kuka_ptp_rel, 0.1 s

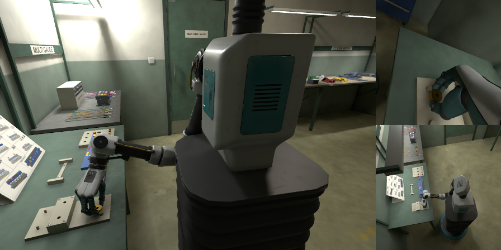R joints 9 1 102 35 -94 -59, 423 -141 31, 0 0 -100, 39 92 0, 21, tips 15 30 124, 24 65 125, 6 66 125, -10 40 63, -21 39 56. Torso joints 459. Base. Camera 198 423 555, -16 -91 -38, -98 18 0

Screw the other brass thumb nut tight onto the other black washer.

PTP_REL {A1 0.45, A2 0.32, A3 1.76, A4 0.45, A5 -1.77, A6 1.34}
GRIP(6.1)
SET_thumb({thumb_x -0.9, thumb_y -0.7, thumb_z 0.9})
SET_index({index_x 0.1, index_y 0.7, index_z 1.0})
SET_little({little_x -0.4, little_y 0.1, little_z -1.8})
